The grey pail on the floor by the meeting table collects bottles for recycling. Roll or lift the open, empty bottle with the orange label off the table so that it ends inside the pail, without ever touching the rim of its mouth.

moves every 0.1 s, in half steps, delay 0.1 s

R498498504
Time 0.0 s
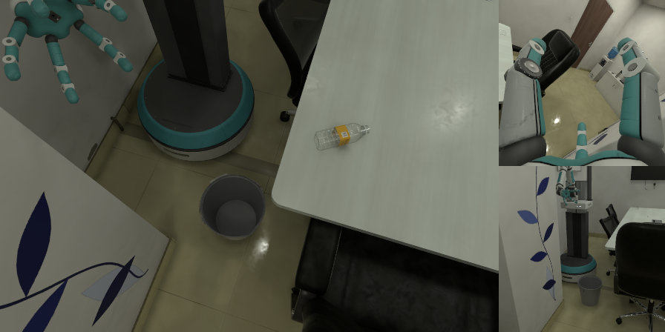C567 R432598339558507419423536448158t500410647i585472647m553573647r447573647l415472647e413521459

R512504506505498504500t500504500i496501500m498497500r502497500l504501500
R532514511511496509500t500507500i493502500m496494500r504494500l507502500
R550524516516494516500t500510500i491503500m494492500r506492500l509503500
R563532519519492521500t500510500i491503500m494492500r506492500l509503500
R571536521522490524500t500508500i496502500m497496500r503496500l504502500
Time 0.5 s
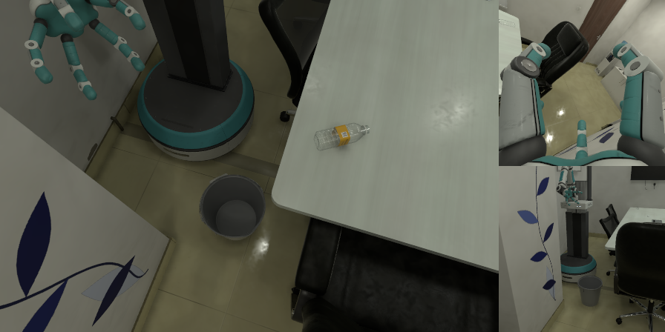C567 R440603341559520422421534449145t500420647i577475647m547565647r453565647l423475647e415520462

R577538522523488525500t500505500i497501500m498497500r502497500l503501500
R581542521521486527500t500498500i496501500m498497500r502497500l503501500
R584544522521486527500t500499500
R585544523520486528500t500501500
R585544523518484529500t500509501i488504501m492489501r508489501l513504501
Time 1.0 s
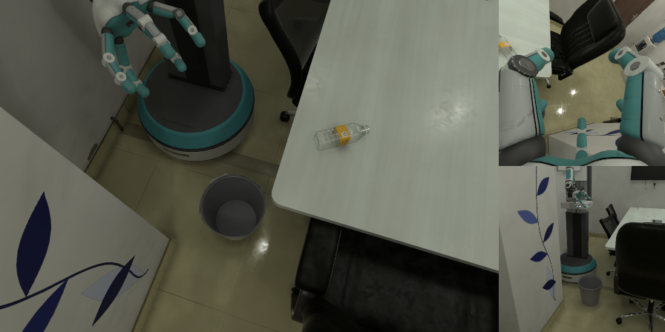C567 R462616347559549436420525445133t500424647i570477647m544560647r456560647l429477647e420519465

R587548522516482530500t500500499i500500499m500500499r500500499l501500500
R589550523514482530500t500503500i495502500m497496500r503496500l505502500
R587550522512484528500t500497499i505498499m504505499r496505499l495498499
R582548523510484527500l496499499
R578544521508484526500
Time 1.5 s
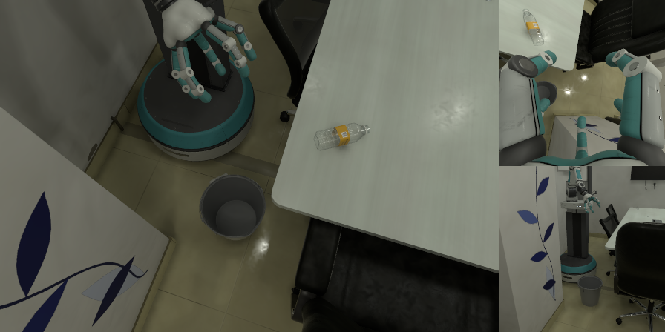C567 R486630353550572452424510436126t500427647i567478647m542557647r458557647l433478647e428521459

R573540520506486523500
R569540518503488522500i501500500
R567542519501488522500
R569544518501488522500
R571544518499488520500
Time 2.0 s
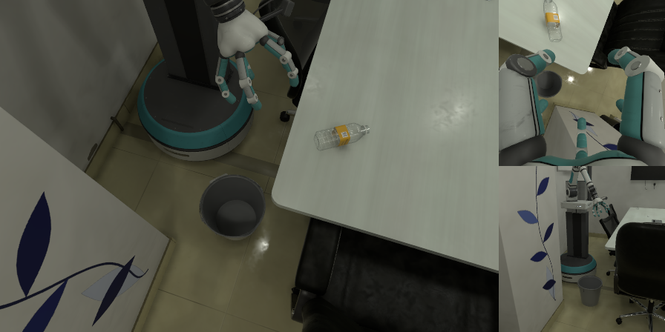C567 R506643358538583460432496427131t500426646i570477647m543559646r457559646l430478647e439526451

R575548520498488521500
R578552521495488521500
R581556518492488520500
R583558520491486521500
R583560520489488520500
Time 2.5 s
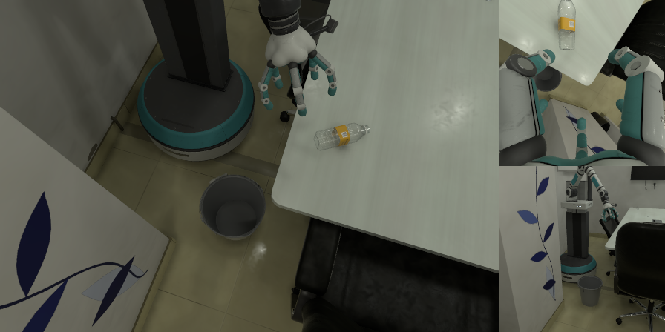C567 R528658363525588461444480420131t500426646i570477647m543559646r457559646l430478647e456535445

R580562517487490516500
R578566514485490513500
R572568513485490513500
R560564509485492510500
R548558505486494508500
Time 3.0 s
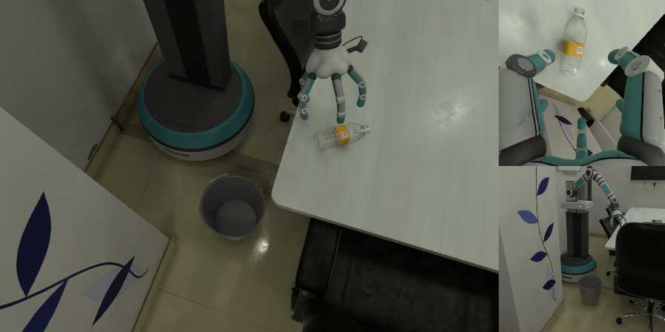C567 R550677367516586452456463418131t500426646i570477647m543559646r457559646l430478647e476552442

R532552500489496505500
R518542497492498503500
R506520498
hold
hold
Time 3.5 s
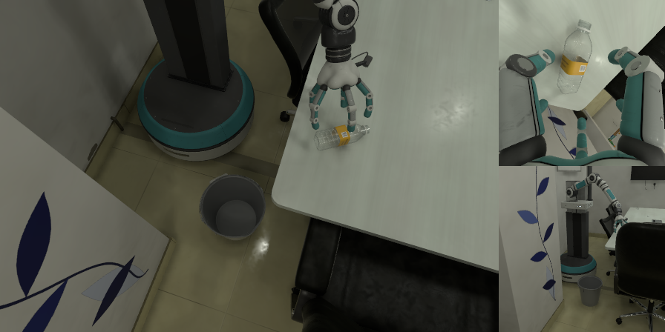C567 R556687366514583446459455420131t500426646i570477647m543559646r457559646l430478647e485565442

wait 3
R497498502
hold
R497496502
hold
hold
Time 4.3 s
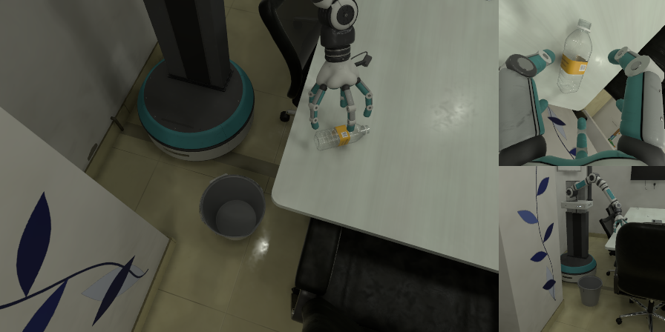C567 R556687366514583446459455420131t500426646i570477647m543559646r457559646l430478647e485564442

R504514495507500503500t500501500m499499500r501500500l501500500
R509532489512498504500
R512544482514498502500
R511544478512498504500
R508542477508500501500
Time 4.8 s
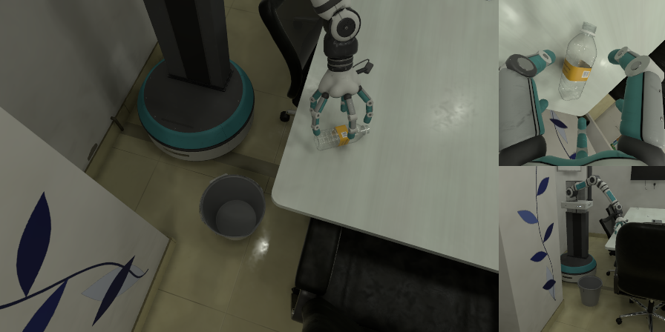C567 R558693364513587452461460417130t500427646i570477647m543559646r457560646l431477646e487571438

R505536479504500499500
R504526485
R502516489
R501508494500500500500
hold
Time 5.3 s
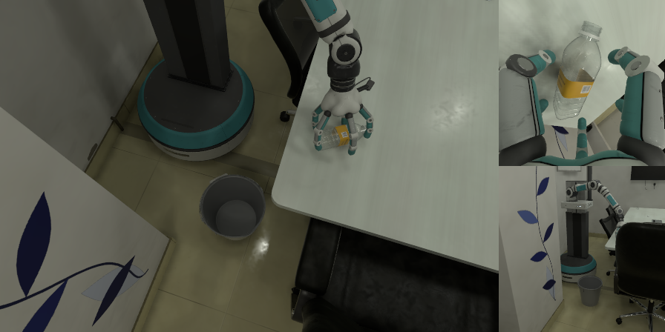C567 R560703359512589456462464415130t500427646i570477647m543559646r457560646l431477646e488582434

hold
R497498502
Rt500501500i498501500m499498500r501498500l502501500
R500498503t500505500i495502500m497495500r503495500l505502500
R501500502t500508500i492503500m495493500r505493500l508503500
R501502502501500502500t500510500i490503500m494492500r506491500l510503500
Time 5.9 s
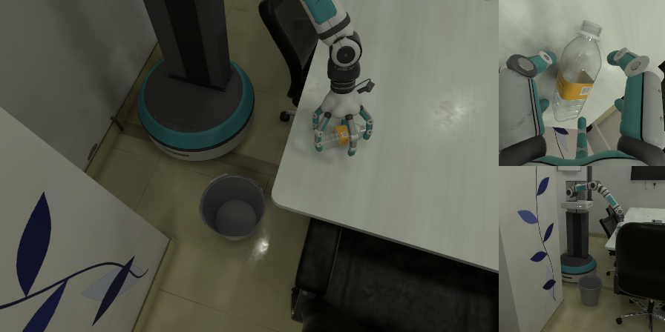C567 R560703358512589456462464415123t500430646i566478646m541556646r459557646l434479646e488583434

R501500502t500508500i489503500m493491500r506491500l511503500
R501500502t500506500i489504500m493491500r506491500l511503500
R500500503502500499500t500505500i489504500m493491500r507491500l511504500
R498500504t500506500i499501500m493491500r507490500l500501500
Rt500497500i502499500m493490500r506490500l498500500
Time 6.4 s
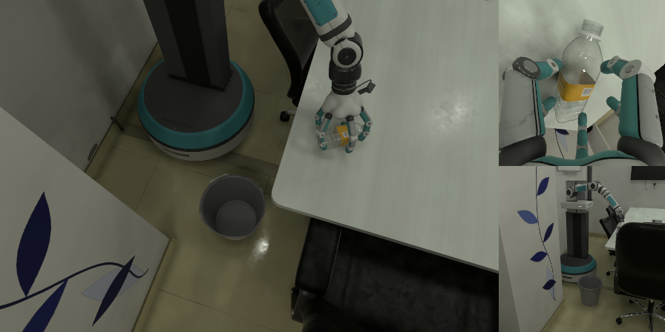C567 R561704359511590458462465415096t500441646i553484647m531542646r469546647l447482647e489585434

R500502503t500494500m493490500r505489500
R500504503503500500500m493491500r505489500
R498504504m493491500r505489500
R497502502m494492500r505489500
R497500502m497496500r506490500
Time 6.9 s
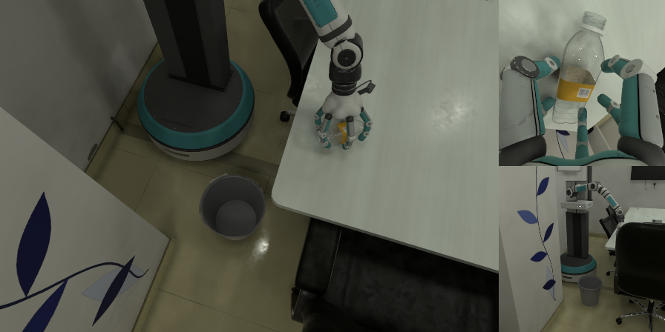C567 R561705359511590459462466414078t500436646i555483647m521529647r476535647l444481646e489585433

R497502502t500502500i498500500m500499500r501497499l502501500
Rt500506500i493502500m498497498r501496498l507503500
Rt500509500i488503499m495493496r503493496l512505499
Rt500510500i488504499m494492496r505491496l513505499
R498498501500500500500
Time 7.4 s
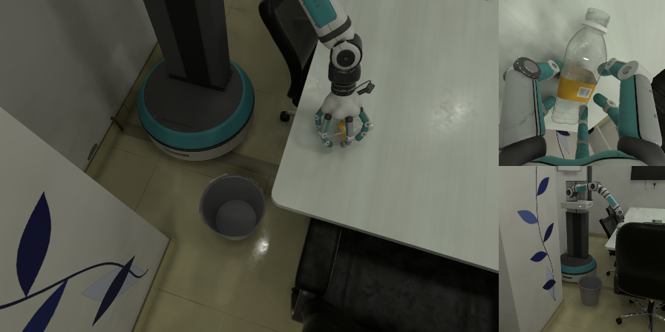C567 R560705359511591459462466414063t500443646i547485646m516521644r482530645l449481646e489585433

Rt500510499i490503498m495493498r504487497l513508498
R498494501i491501498m495494498r502486497l513508497
R494482502t500510498m496494499r501485497l513509497
R485468503i494498499r499485497
R470458502503500500500i494497499r498485497l511510498
